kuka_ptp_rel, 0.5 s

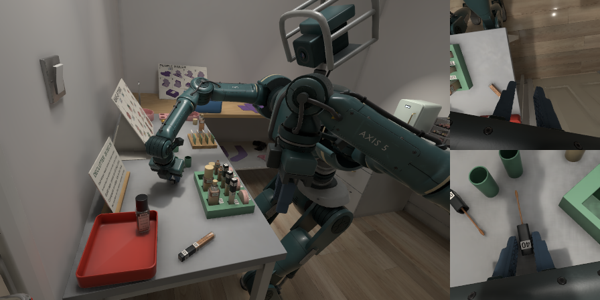R joints 93 3 -120 64 106 -97 -2, 470 -104 819, -27 -46 -85, -86 50 0, 23. L joints 103 81 -76 127 109 -110 29, 310 331 1034, 0 0 -100, 35 94 0, 28. Torso joints 337. Base. Camera 551 634 1305, -31 -85 -43, -95 29 11

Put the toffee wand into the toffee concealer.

R: PTP_REL {A1 -0.07, A2 -0.03, A3 0.00, A4 -0.04, A5 0.00, A6 -0.01, A7 -0.02}
R: GRIP(11.9)
